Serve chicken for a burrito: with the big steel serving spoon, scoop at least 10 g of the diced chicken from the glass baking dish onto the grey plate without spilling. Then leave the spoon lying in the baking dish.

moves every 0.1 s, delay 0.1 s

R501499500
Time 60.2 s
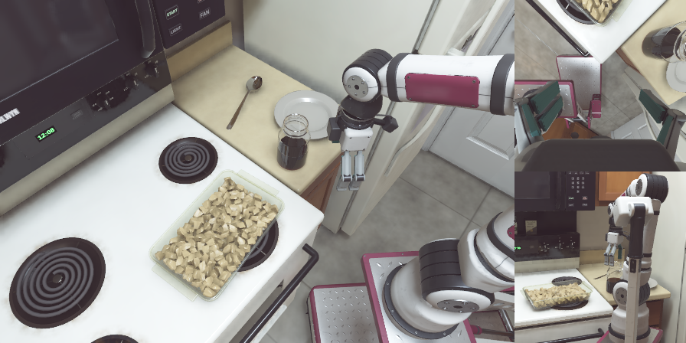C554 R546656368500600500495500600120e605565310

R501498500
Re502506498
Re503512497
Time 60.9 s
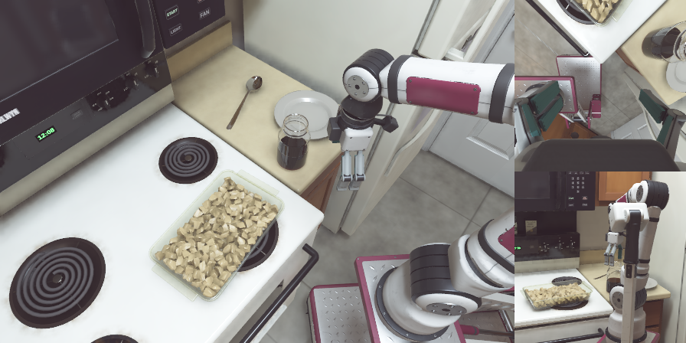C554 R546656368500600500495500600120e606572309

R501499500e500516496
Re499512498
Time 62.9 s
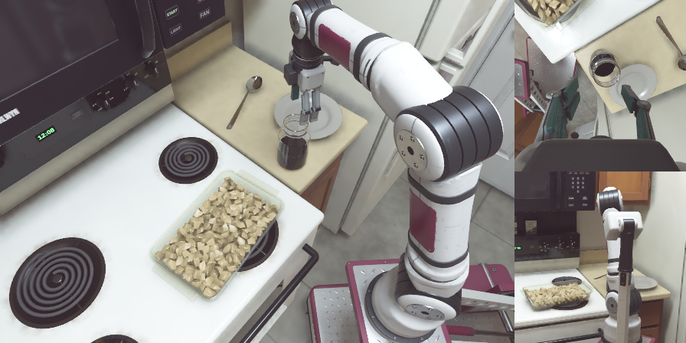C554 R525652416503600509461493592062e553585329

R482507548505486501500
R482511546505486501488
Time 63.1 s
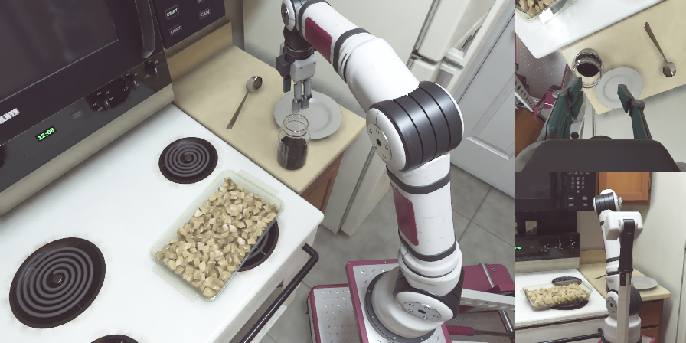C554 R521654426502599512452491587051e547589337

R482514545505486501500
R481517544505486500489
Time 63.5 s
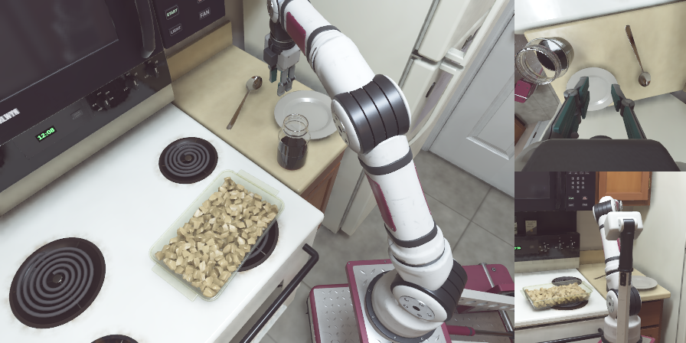C554 R513661446499598518434486574031e540600353

R481526539504487500500
R480528537505488500500
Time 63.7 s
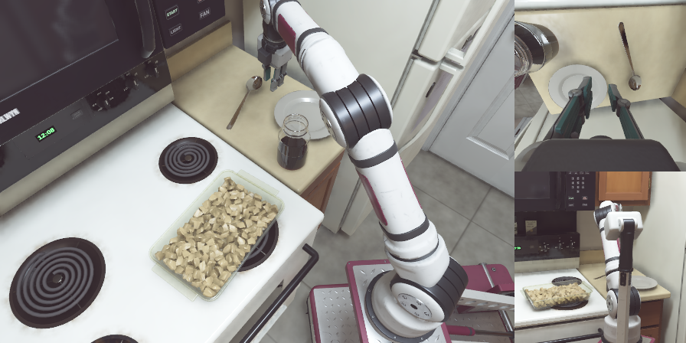C554 R509667455498598520427485566026e538607361

R480530535505488500500
R481531533505488499500
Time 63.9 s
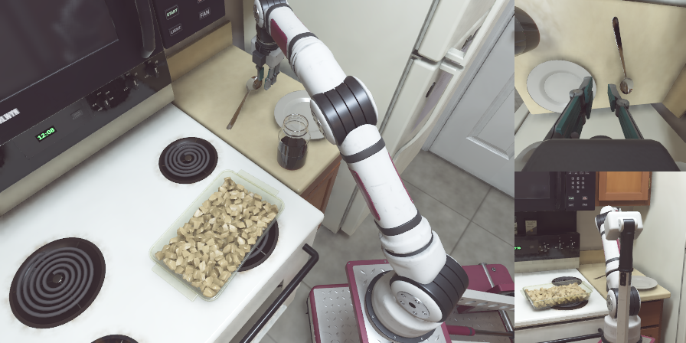C554 R504674463497597522421484559025e536615367

R481533532505489499500
R480533529505490499500
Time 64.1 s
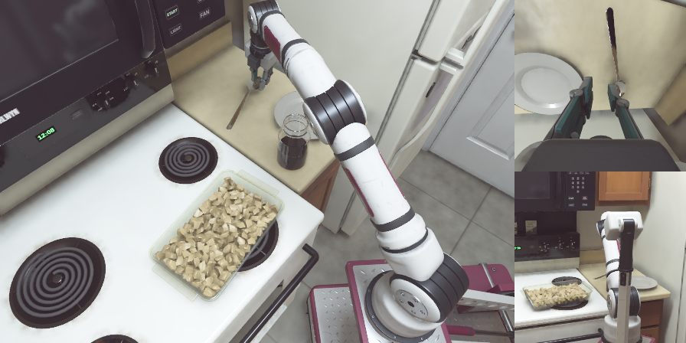C554 R500682470496597525416484551025e534624374

R483531525504491499500
R486525520504493500500
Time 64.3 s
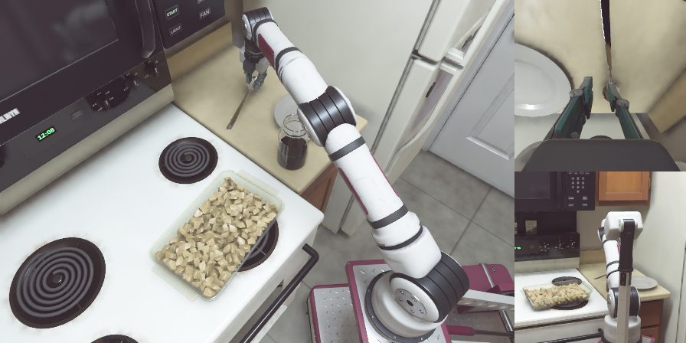C554 R496690476496596527412484544025e533633380

R490518515503495500500
R492512510502496500500
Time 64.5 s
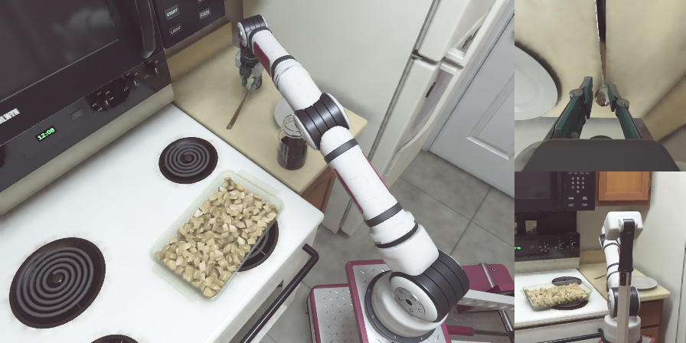C554 R493695480495596529410483540025e533640383

R496506505
hold
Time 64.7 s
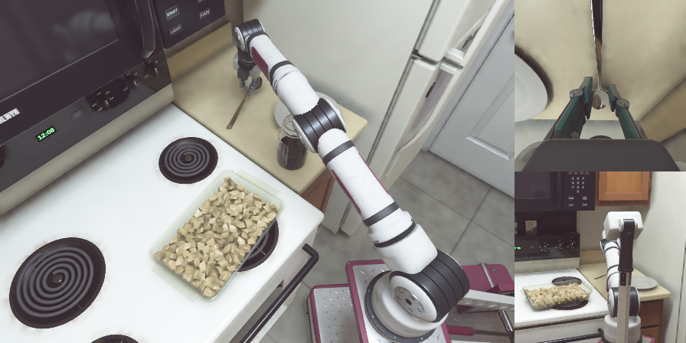C554 R492698482495595529409483537025e533644385

hold
R501497500501500500500
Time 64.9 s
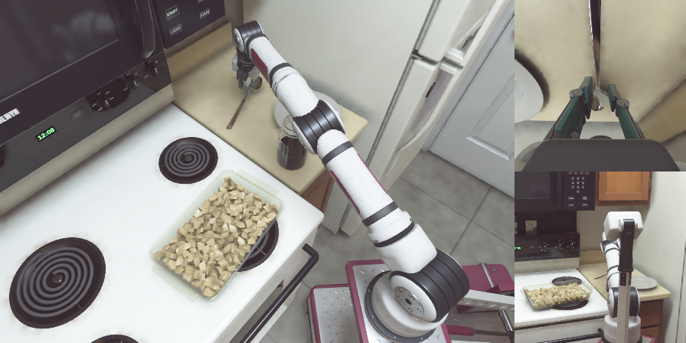C554 R491698482494595530409483537025e533644385

hold
hold
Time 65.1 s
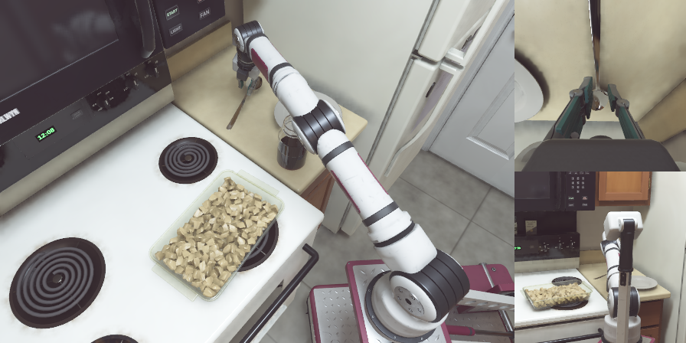C554 R491698482494595530409483537026e533644385

hold
hold
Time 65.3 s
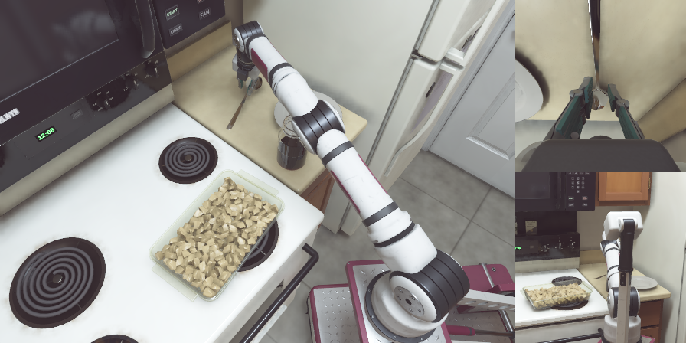C554 R491698482495595530409483537025e533644385

R501497499
R502495498
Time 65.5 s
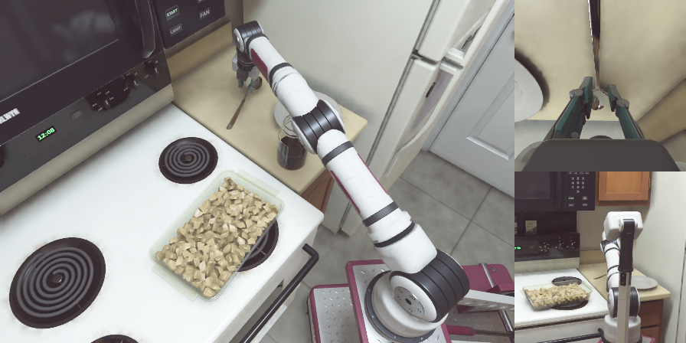C554 R491698482495595530409483537025e533644385

hold
hold
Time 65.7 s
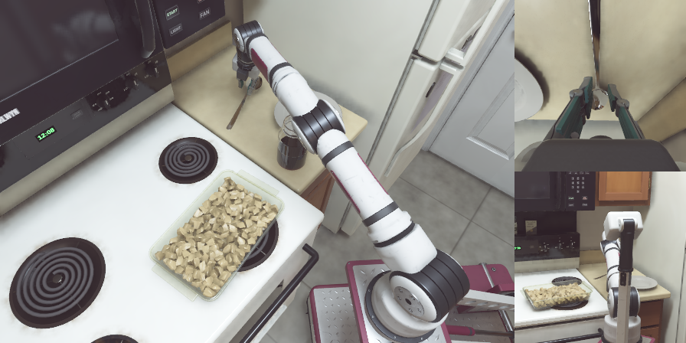C554 R492697482494595530409483537025e533643384

hold
hold
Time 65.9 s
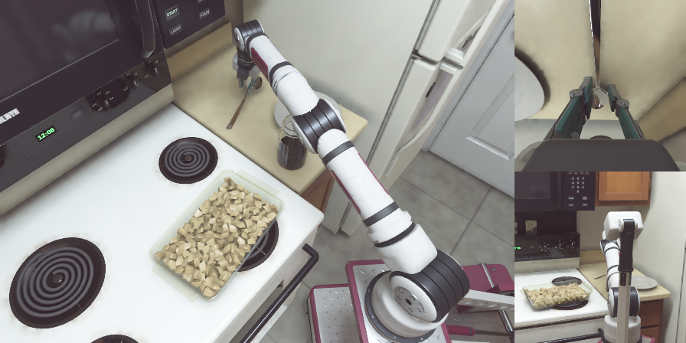C554 R492697482494595530409483537026e533643384

R500503495499499499500
R499508491499499497500
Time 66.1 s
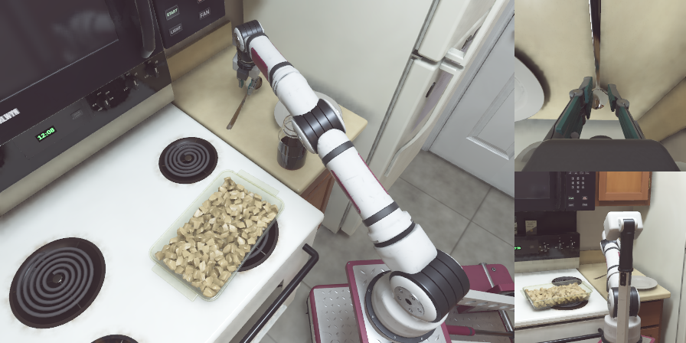C554 R492698482495595530409483537026e533643384

R498512491499499496500
R498513493499499497500
